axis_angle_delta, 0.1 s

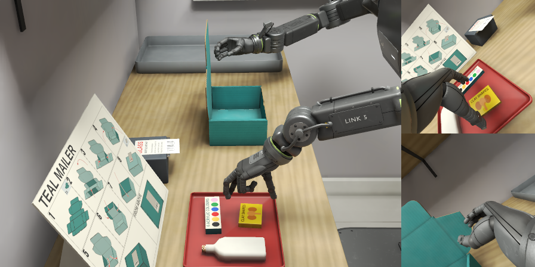R 585 -179 173, 47 87 -14, 88 -46 10, 27, tips 13 20 104, 18 59 105, 4 59 105, -10 60 103, -24 61 92. L 522 468 68, 0 0 -100, -100 8 0, 81, tips 13 9 104, 20 -86 105, 5 -89 106, -9 -33 58, -18 -32 53. Camera 570 1424 719, 5 -88 -46, -100 -5 -3

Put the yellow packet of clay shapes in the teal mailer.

right position: 0.0 0.0 0.0; gripper: 2.7; thumb: 0.0 0.0 0.0; index: 0.0 0.1 0.0; ring: 0.0 -0.1 0.0; little: 0.0 0.1 0.0
left position: 0.0 0.0 0.0; thumb: 0.0 0.1 0.0; index: 0.0 -0.3 -0.1; middle: 0.0 -0.1 0.0; ring: 0.0 0.0 -0.2; little: 0.0 0.0 -0.2
